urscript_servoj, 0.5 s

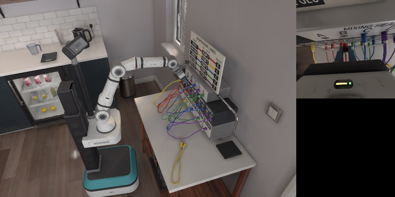R joints -3 20 75 4 53 -7, 720 43 1087, 51 7 -86, 15 -99 0, 15. Torso joints 347. Base. Camera 334 -1244 1997, 6 78 -63, 99 -12 -6
servoj([-0.0483, 0.3547, 1.3176, 0.0624, 0.9280, -0.1222])
rq_move(221)
set_torso([0.347])
set_base([0.000, 0.000, 0.0000])

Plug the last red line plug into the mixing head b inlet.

servoj([-0.0531, 0.3717, 1.2884, 0.0582, 0.9405, -0.1143])
rq_move(255)
